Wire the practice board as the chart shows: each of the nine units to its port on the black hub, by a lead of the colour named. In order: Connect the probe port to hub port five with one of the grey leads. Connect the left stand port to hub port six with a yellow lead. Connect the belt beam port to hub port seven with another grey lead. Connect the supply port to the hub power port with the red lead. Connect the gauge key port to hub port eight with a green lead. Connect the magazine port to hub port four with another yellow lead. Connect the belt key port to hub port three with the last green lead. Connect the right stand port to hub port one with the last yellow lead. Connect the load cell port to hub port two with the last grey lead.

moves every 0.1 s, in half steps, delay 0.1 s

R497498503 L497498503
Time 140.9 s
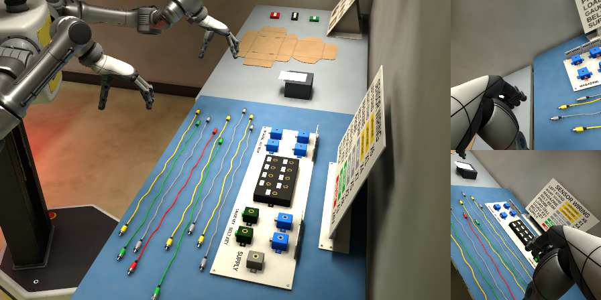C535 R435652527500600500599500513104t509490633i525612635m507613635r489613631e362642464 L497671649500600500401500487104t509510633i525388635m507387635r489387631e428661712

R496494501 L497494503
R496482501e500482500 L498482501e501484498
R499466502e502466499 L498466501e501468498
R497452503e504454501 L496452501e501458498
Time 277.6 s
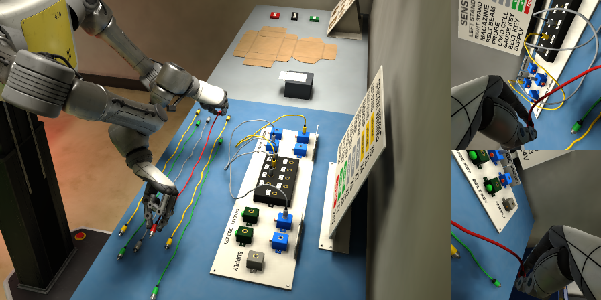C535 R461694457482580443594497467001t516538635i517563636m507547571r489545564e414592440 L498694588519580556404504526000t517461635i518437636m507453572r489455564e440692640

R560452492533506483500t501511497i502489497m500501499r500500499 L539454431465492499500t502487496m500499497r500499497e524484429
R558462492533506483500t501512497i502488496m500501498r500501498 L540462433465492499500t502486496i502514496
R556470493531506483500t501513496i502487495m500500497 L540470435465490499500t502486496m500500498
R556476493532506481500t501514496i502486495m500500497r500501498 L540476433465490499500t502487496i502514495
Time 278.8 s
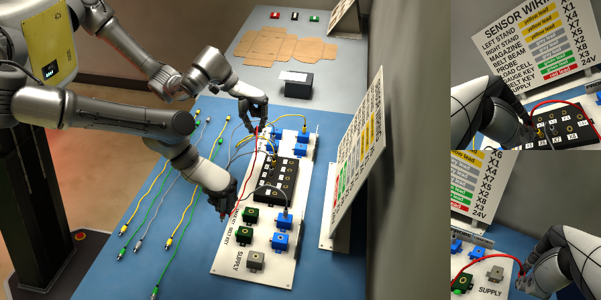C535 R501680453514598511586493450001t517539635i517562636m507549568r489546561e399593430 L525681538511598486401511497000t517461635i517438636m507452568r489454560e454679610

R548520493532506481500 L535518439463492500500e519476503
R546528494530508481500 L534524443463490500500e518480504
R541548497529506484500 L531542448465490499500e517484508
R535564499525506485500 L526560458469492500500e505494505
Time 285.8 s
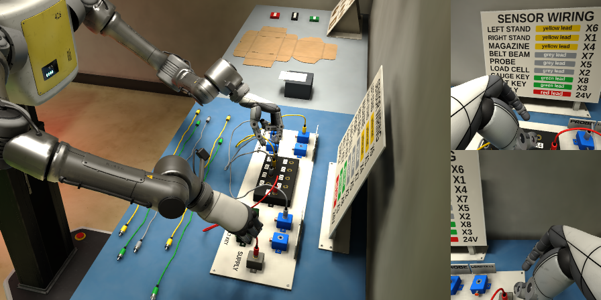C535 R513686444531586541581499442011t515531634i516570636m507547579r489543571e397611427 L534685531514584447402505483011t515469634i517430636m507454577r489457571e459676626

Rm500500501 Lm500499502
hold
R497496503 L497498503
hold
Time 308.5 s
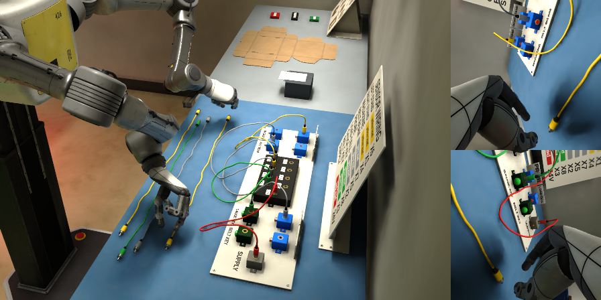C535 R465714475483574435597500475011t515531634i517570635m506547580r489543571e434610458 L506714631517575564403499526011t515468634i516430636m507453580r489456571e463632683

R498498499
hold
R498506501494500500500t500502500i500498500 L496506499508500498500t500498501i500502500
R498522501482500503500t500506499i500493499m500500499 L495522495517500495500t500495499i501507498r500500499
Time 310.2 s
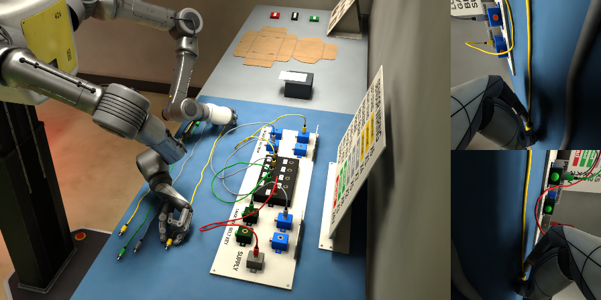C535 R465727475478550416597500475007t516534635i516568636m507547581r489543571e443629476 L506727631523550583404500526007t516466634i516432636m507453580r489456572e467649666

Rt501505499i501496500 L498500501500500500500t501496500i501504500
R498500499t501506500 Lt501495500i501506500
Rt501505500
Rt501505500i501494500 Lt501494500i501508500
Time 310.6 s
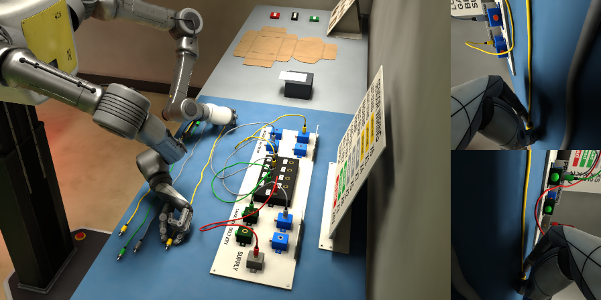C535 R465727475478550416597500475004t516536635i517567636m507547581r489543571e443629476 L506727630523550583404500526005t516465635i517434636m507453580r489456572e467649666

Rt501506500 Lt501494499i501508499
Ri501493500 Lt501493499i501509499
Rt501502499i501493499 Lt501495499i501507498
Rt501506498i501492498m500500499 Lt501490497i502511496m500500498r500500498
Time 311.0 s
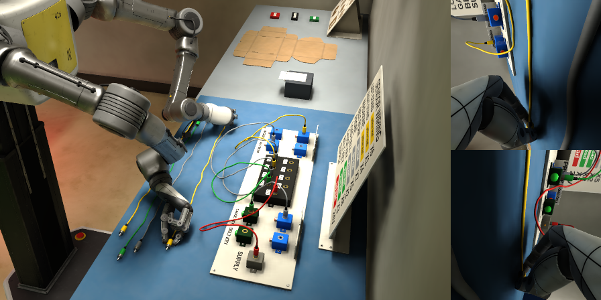C535 R465727475478550416597500475001t516538636i517565637m507547581r489543571e443629476 L506727630523550583404500526002t516463635i517438637m507453580r489456572e467649666

Rt501510496i502489496m500500497r500501497 Lt502486495i503515494m500500496r500500497
Rt501515495i502486495m500500496r500500497 Lt502485495r500500497
Rt501514495i502487495r500500497 Lt502486496i503515495m500500497r500500497
Rt501514496m500500497r500500497 Lt501487496m500500497r500500497
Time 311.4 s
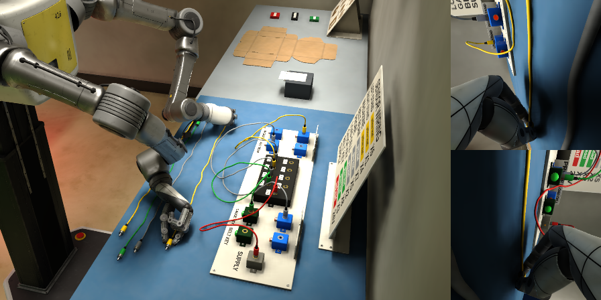C535 R465727475478550416597500475000t517539635i517563636m507547577r489544568e443629476 L506727631523550584404500526000t516462635i517438636m507453576r489456569e467649666

Rt501514496i502487495m500500497r500500497 Lt501487496m500500497r500500497
Rt501514496m500500497r500500497 Lt501487496i502516495m500500497r500500497
R498496499t501513496m500500497r500501497 L498498499t501487496m500500497r500499497
R498490501t501513496m500500497r500501497 L498488499
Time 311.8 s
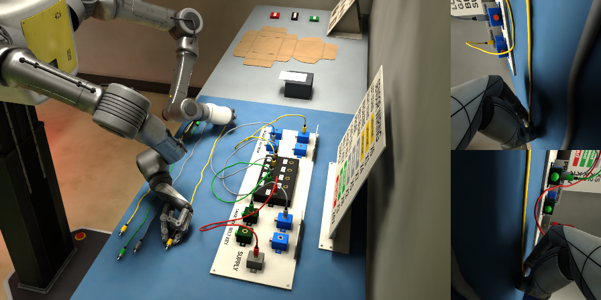C535 R465727475478550416597500475000t517539635i517563636m507548574r489544565e443629476 L506727630523550584404501526000t516462635i517438637m507453573r489456565e467649666

R499474502506500498500t501512496i502489496m500500497r500501497 L498472499494500502500t502486496m500500497r500499497
R497458505514500496500t500508498i501492498m500500497r500501498 L495456495486500504500t501490497i502511496m500500497r500499497e502464524
R498446509523500494500t500507498i501493498 L494446491477500506500t501493498i502508497m500499498r500499498e501452533
R499440513531500492500t500508498i501492498m500500499r500501501 L494438485469500508500i501508497m500499500r500499500e495448541
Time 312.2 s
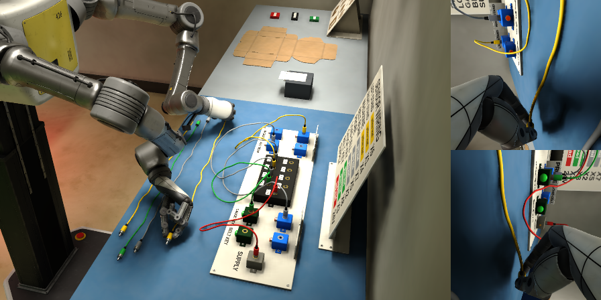C535 R465721476479556420597500475001t517539635i517563636m507548571r489545562e442623473 L506721630522556580404500527001t516463635i517439637m507453569r489455561e467644669

R501450512527500493500t501509497i502491497r500500501 L494448485475500507500t501491498m500500502r500500502e494458533
R499476504t501510497i502490497 L496474493488500503500t501490497i501510497
R500494500t501509497i502491497m500500499r500500499 Lt501491498i501509498m500500501r500500501
Rt501507498i501493498m500500501r499500500 Li501508498
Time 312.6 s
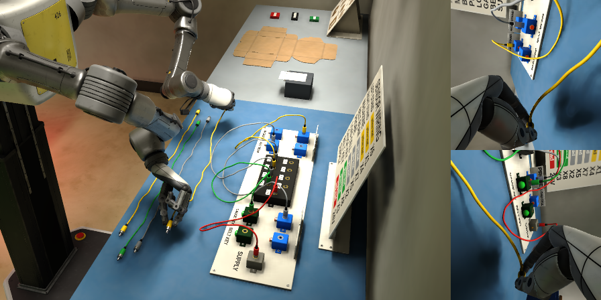C535 R465714479482568429597500475000t517539635i518563636m507548570r489545563e439612465 L505713627520568571404500527001t516463635i517438636m507452571r489455563e466636676

Rt501507498r500500501 Lt501492498m500500501r500500501
L496498499
Rm500500501
R495500497 L496500499
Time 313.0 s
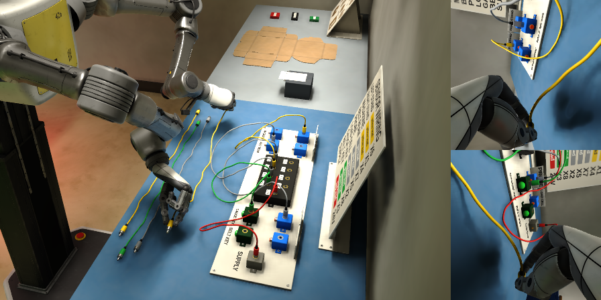C535 R466713479482568429597500475001t517539635i518563636m507548571r489545563e439612465 L505714627520568571404500527001t516463635i517438637m507452572r489455564e466636676

L496500499
R498500499
hold
hold
R505474505506502498500 L505474496496498501500
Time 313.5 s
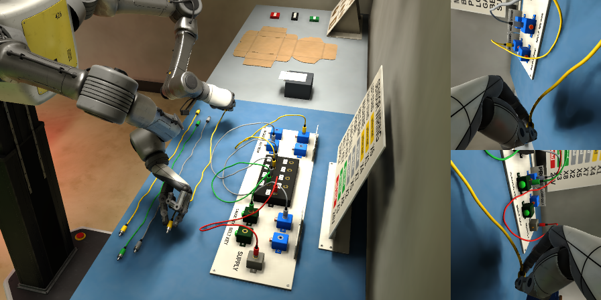C535 R465714478482568429597500475001t517539635i518563636m507548572r489546563e439613465 L505714627520568571404500527001t516463635i517438637m507452572r489455564e466636676

R517448508509502495500 L514448492490498501500
R526428512513502494500t501508498 L519426486484498500500
R531418516519502493500 L525416485480496501500e500444516
R541416520526502491500r500499501 L531416483473494501500e496442522
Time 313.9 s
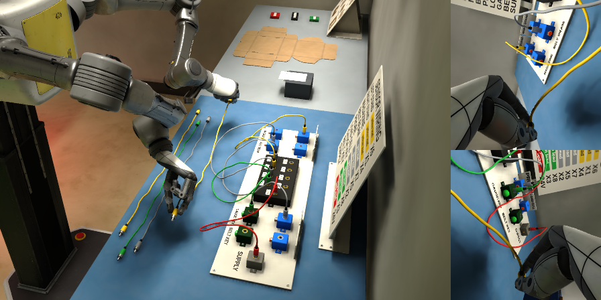C535 R470702481483574435596499474001t517539635i518563636m507548572r489546563e437604462 L508702625518574564403502525001t516463635i517438637m507452572r489455564e465630679

R547426520530502488500i500492498 L533422483469494502500t501491497i501509497e490446525
R551438521532504487500t502509497i501491497 L533436485468494503500
R554450523532504487500t501510497i501489497m500500499r500501498 L533450485466492503500
R559460525532504487500t502509498i502490497 L533462485465492501500
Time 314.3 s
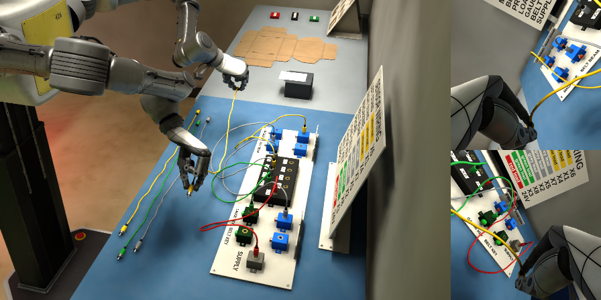C535 R481688487489588453596497471000t517539635i517563636m507548572r489545564e430593456 L516688621513588547402505519001t516463635i517438637m507452572r489455564e463619685

R559470527532504487500t502510497m500500498 L533470485465494501500
R562478529534502487500t502511496i502489496r500501499 L533476485465494501500t502490498i502510497
R566482530534502487500t502513496i502487496m500501498r500501499 L535480484465494501500t502489497i502511496m500500498r500500499
R569486531534504487500t502514496i502486495m500501498r500501498 L535484484467494501500t502488497i502512496r500499498
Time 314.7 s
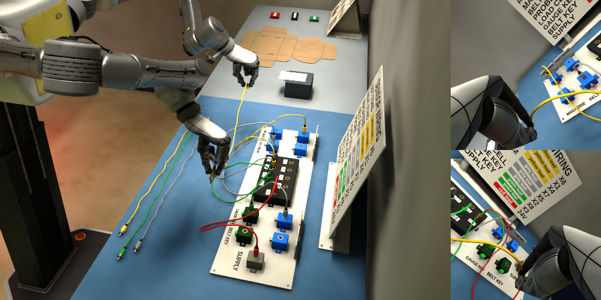C535 R495682494496597475595496468000t517539634i517563636m507548570r489546562e427592452 L523683616510597523401507512001t516463635i517438637m507452572r489455564e460615689

R569490531534504487500t502514496 L537486484467494501500t502486496i502514496m500500497r500499497
R571494532534502487500t502513496 L537492484465494501500t502485495i502514495m500499498e499502502
R574498534531502485500t502513496 L537496484465494501500t502486495i502515495m500499498
R574502534531504485500 L535498482465492501500t502486496r500500499
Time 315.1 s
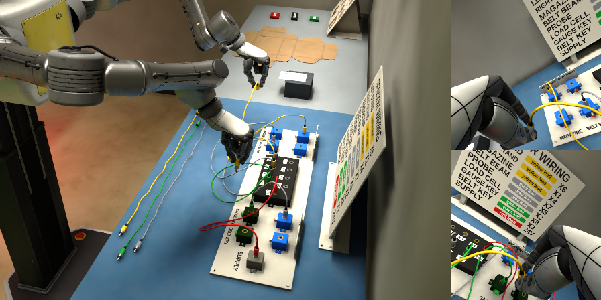C535 R512680502504600499593496464001t517539635i517563636m507549568r489547560e429597453 L532681612507600498400507506001t516462635i517439637m507452569r489454561e458615691

R572506534533504485500 L535502482465492501500t502486496
R572510534533504485500 L535508482465494501500
R569514531533504485500 L535512482465494501500
R567522532533502485500 L533518483465494501500
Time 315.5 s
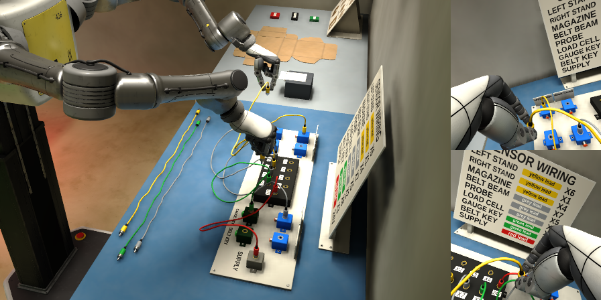C535 R529681511514596522592496461001t517539635i517563636m507549568r489547560e433605456 L540682607506596473400506499001t516462635i517439637m507451568r489454560e458619691

R562530531533502485500 L529528484467492501500
R557548526530504488500 L525546487469492500500
R547564520524504489500 L522562490475494499500
R527574515514502492500 L512570492485498500500
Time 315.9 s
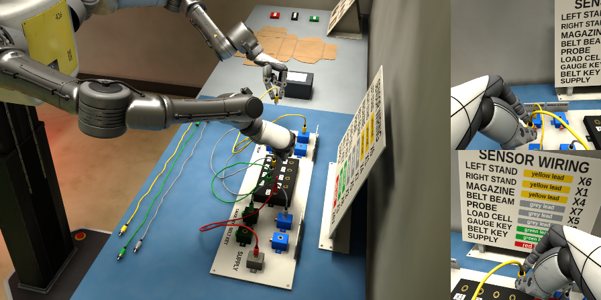C535 R543689518522588543591497458001t517539635i517563636m507549568r489547560e437619462 L547689603506587451400503493001t516462635i517439637m507451568r489454560e458628690

R510572508 L502570493e502554477
R499558502 L497556497e501542481
R494542500 L495538497499498498500t502488496i502513496e500532485
R494522500t502512496i501489496 L496520499t502491497i502509497
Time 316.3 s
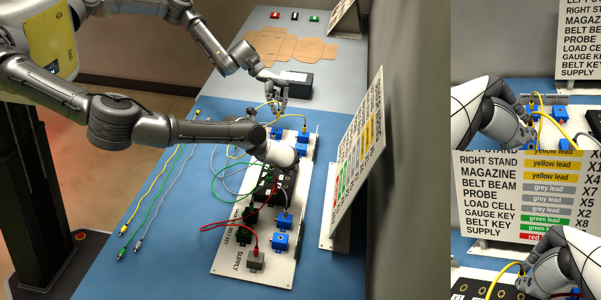C535 R547702520524585546591497458001t517539635i517563636m507549568r489547560e438630468 L549702602506585448400502492001t516462635i517439637m507451568r489454560e457639687

Rt502508498i501492498 Lt501492498i501508498m500501502r500501502
R496500499t502507498i501493498m500499502r500499502 Lm500501503
Rr500499503 Lr500501503
Rm500499503 Lm500500502
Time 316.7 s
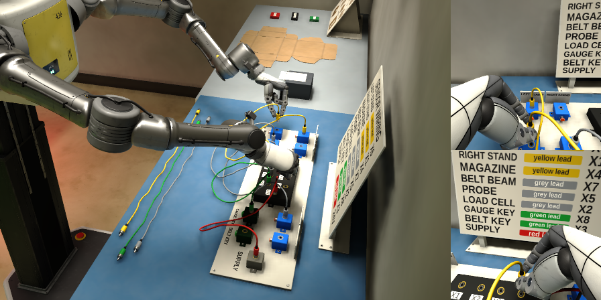C535 R547704520525585546591497458001t517539635i517563636m507548569r489546561e438632469 L549704602507585447400503491001t516463635i517438637m507452570r489455562e457641687

Rr500499502
L497496497
hold
L499496498
hold
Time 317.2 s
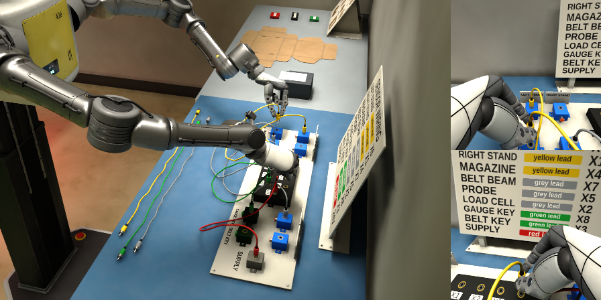C535 R547704520525585546590497458001t517539635i517563636m507548571r489545564e438632469 L549704602507585447400503491002t516463635i517438637m507452572r489455563e457641686

hold
hold
R496506499 L496504499
R495514497502500501500 L496512499502500501500
R495518497 L498518499
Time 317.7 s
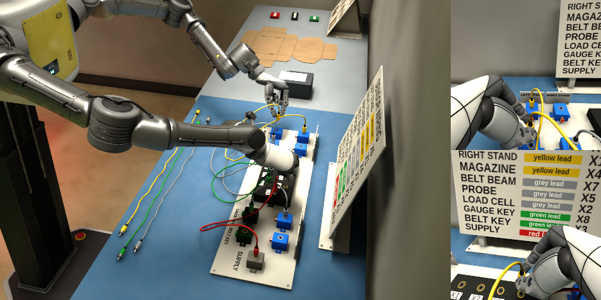C535 R547705520525585546590497458001t517539635i517563636m507548571r489545564e438632469 L549704602507585448400503492002t516463635i517438637m507452572r489455563e457642686

R498518499502502501500 L498520499
R496518499 L498518499
R494514500 L498514499
R494510500 L498510499t501491498i502510497r500500501
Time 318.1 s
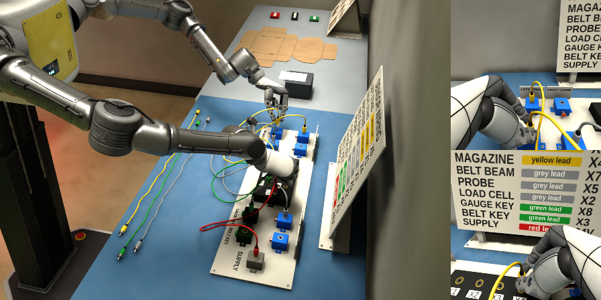C535 R547709520524585547590499457001t517539635i517563636m507548571r489545564e438636470 L549709602506585448400502492002t516463635i517438637m507452572r489455563e457644685

R496508499 L496508499
R496508499 L496508499
R496508501 L498508499
Rt501508498i501491497m500500501 Lt501490497i501510497
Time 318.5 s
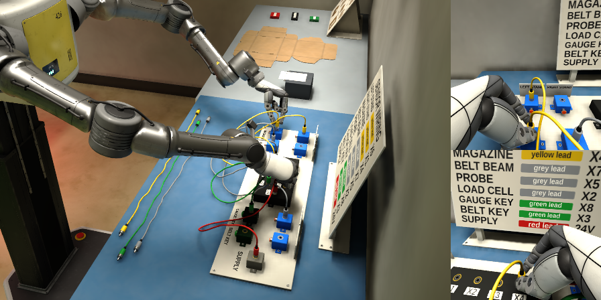C535 R547711520524585547590499457000t517539635i517563636m507548571r489545564e438637471 L549711602506585448400502492001t516463635i518439637m507452572r489455564e456646684

Rt501509498i501490497 Lt501489497i501512496r500500499
Rt501510497i502489496m500500499r500501499 Lt502488497i502513496m500500499r500500498
Rt501512496i502488496m500501497r500501498 L498504499t501487496i502514495m500500498r500499497
Rt501513496i502487496m500500497 Lt502485496i503515495m500500497
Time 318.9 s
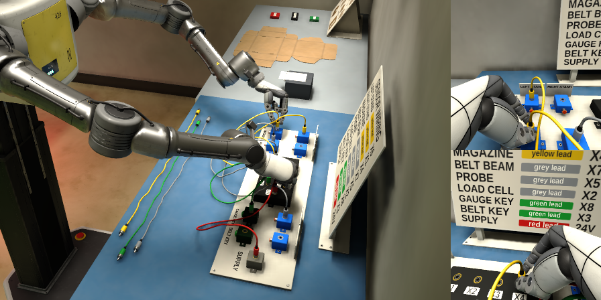C535 R547712520524585547590499457000t517539635i517563636m507548572r489545563e438638472 L549712602506585448400502492001t516463635i517439637m507452571r489455563e456647684

Rt501514496i502486496m500501497r500501498 Lt502484495i503516494r500499498
Rt501514496i502486495 Lt502484495m500499498
Rt502516495i503483494m500500499 Lt502481494i502519493
R494502500498500499500t503526490i505474489m500499501 Lt503473489i504527488m499500500
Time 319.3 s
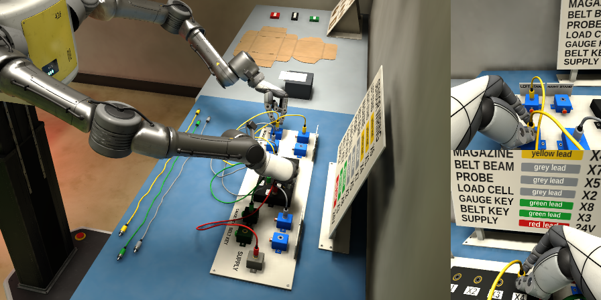C535 R547712520524585547590499457000t517539635i517563636m507549568r489547561e438638472 L549712602506585448400502492001t516463635i518440637m507452569r489454561e456647684

R494504502t504530487i506470486 L498504499499500502500t504468487i506531485
R496508501498500499500t504530487m499500500 L498508499t504468487i506532485
R496512499t504530487m500501499 L498512499t504469487
R496516499t504530487 L498518499t504469487m501500499
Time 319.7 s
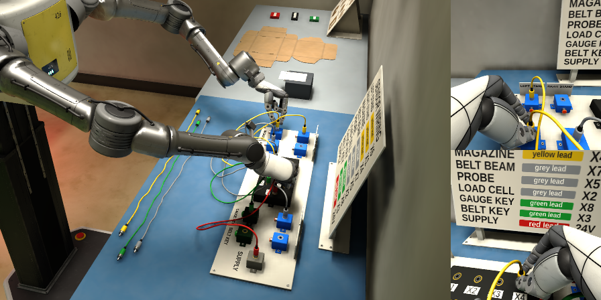C535 R547712520525585546590497457000t517540635i517562636m507548569r489547561e439638472 L549712602506585448400501492000t516462635i517440637m506452568r489454561e457647684

R496520499t504530487 L498520499t504469487
R496522499t504530487 L498522499t504469487
R498522499t504529487 L498524499t504469487
R498522499t504529487 Lt504469487
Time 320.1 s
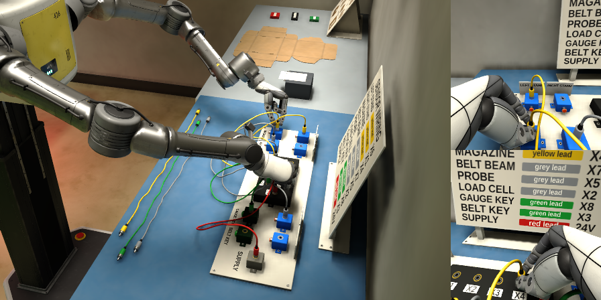C535 R546713520526585546590496457000t517540634i517562636m507549568r489547561e439639473 L549713602506585447400502492000t516462635i518440637m507452568r489454561e457648683

Rt504530487 Lt504469486
R498510501t504530487 L499512498t504469487
R498508501t504530487 L499508498t504469487
R498506501t504530487 Lt504469487
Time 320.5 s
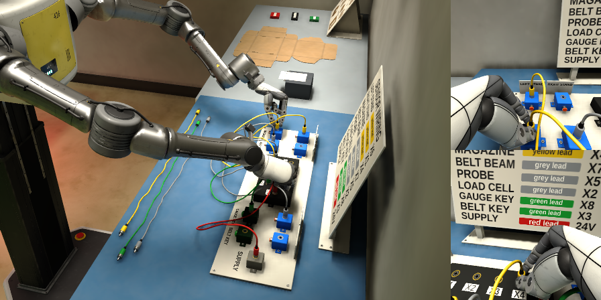C535 R546714520525585546590497457000t517540634i517562636m507549568r489547561e439639473 L549714602506585447400502492000t516462635i518440637m507452568r489454561e456648683

Rt504530487 Lt504468487
Rt504530487 L498508499t504468487
Rt504530487 Lt504468487
Rt504529487i506471486 Lt503476491i504524490
R496502499t502521492i504479491m500500502r500499502 L498502499t501491498i501508498
R496498499t500505497i501495497m500499504r500499506 L498498499t500501500i501500500
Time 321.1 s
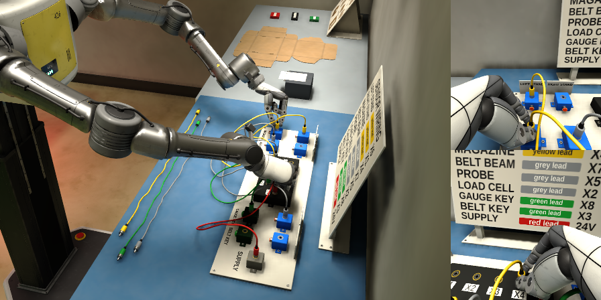C535 R546714520525585546590497457000t517540635i517562636m507549568r489547561e439639473 L549714602506585447400501492000t516462635i518440637m507452568r489454561e456648683

Rt499493499i499506499m499498510r500496508 L498498499i501500500
R496494501t499492500i498508500m499499506r500497507 L496496499i500499500
R497486505t499492500i499509500r500499505 L495488504t500500499
R500474508i499505500m500500502r500500503 L496478507t500502499i500497499
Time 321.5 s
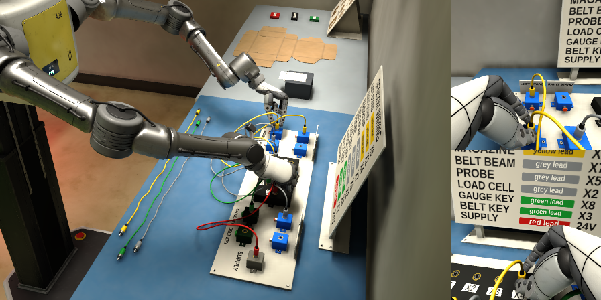C535 R547714520525585546590497457005t516535634i517566635m507547576r489543568e439638472 L549714602505585448400501492004t516465635i518438637m507452568r489454561e456647684

R501456512t500499500i500501500m500500502 L496462516t499505499i499493498m500501503r500501503
R501438512m500500502 L494450522t499507500i499491499m500501505r500502506e505454517
R494424502m500500502 L492440525t499504500m500503506r500503507
R486416487 L494430524t500500499i499497500m499500507r500502507
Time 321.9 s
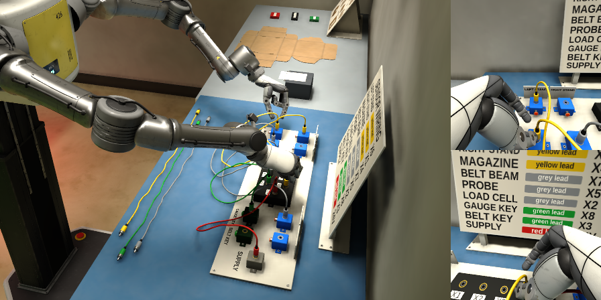C535 R548705522525585546590497457012t515531634i516571635m507547578r489543571e440633472 L549707606506585448400501491010t515469634i517433635m507453570r489455563e456641688

R476422465t500501500m500500502 L493432521t500498500r500501505
R469434446 L494438516m499499505
R465454439 L496450509i500501500
R465472439 L497460505
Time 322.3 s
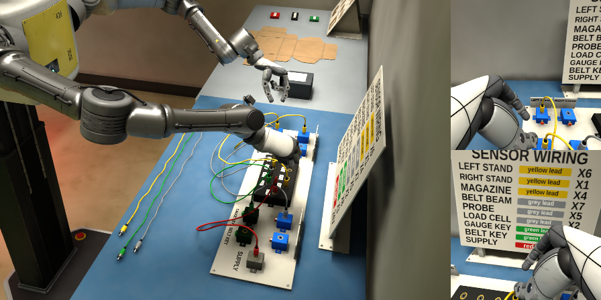C535 R544689516526585545590496456011t515532634i517570635m507547580r489543571e436622461 L548693611506585448400501491012t515469634i517429635m507453577r489457571e454630693

R470486450 L497472505m500500502
R475492463 L499482502
R486496481 L498490501
R494498493 L496496501
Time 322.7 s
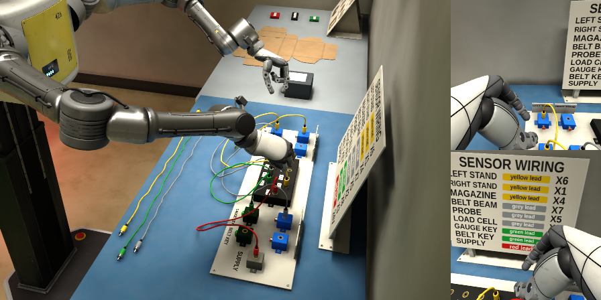C535 R538685505525585546590497457011t515532634i517570635m507547580r489543571e429619452 L548686612505585448400501491011t515469635i517430636m507454580r489457571e454625695

hold
hold
R496498501495498504500 L497496497508502498500
R494498502487498506500 L495496497514504498500
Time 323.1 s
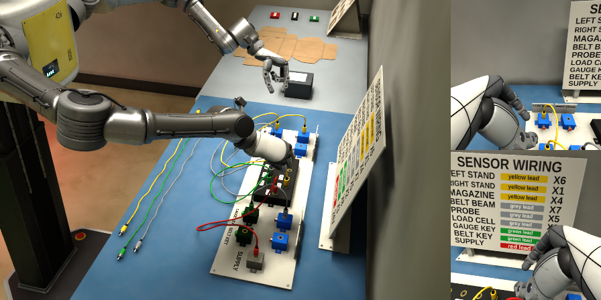C535 R538685504525585546590497457011t515532634i517570635m507547580r489543571e429619451 L548686612505585448400501492011t515469635i517430636m507454580r489457571e454625695

R489498499481498507500 L493496496520506499500
R481498497475498509500 L489498497526506497500e520478482
R469496494472496510500 L480496495531506498500e518482483
R458498489468496513500 L472496497534508497500e518484483
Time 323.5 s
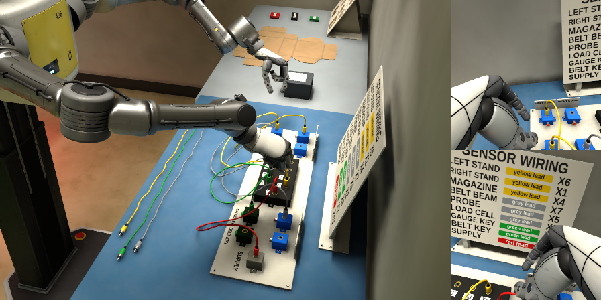C535 R536685504519592534591496459011t515532634i517570635m507547580r489543571e431615453 L547686612505592460400504496011t515469635i517430636m507454580r489457571e456622693

R446498484468498513500 L464500497536508496500
R436500480466498513500 L460500498534508497500
R430502478467496515500 L456500498535508499500
R423504475467496515500 L452502499535508499500
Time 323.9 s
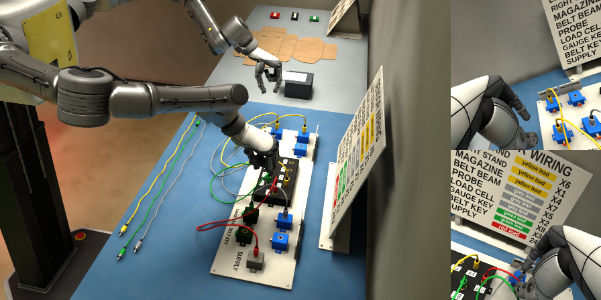C535 R525686500511599512592495462011t515532634i517570635m507547580r489543571e430606453 L540687613506599485400507503011t515469635i517430636m507454580r489457571e458618691

R418506475466496513500 L450504499537508498500
R412510472467496515500 L446506500537508498500
R409512471467496515500 L442510501535508499500
R407514469467498515500 L440510500534508497500e517502479
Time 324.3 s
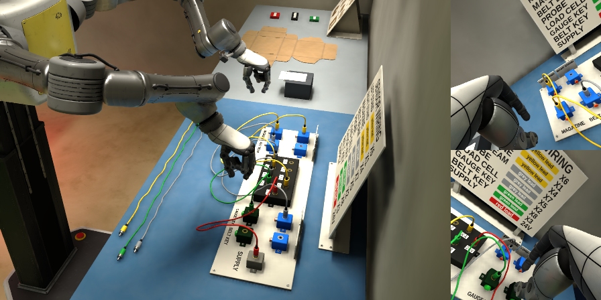C535 R508687493501599488594495466011t515532634i517570635m507547580r489543571e428599451 L530688615508599511401507510011t515469635i517430636m507454580r489457571e460617689

R404514468467498515500 L436514501535508499500
R402518469467496515500 L434518501535508499500
R403524471469498515500 L434522501533506499500
R405526470470498512500 L435526503531506498500
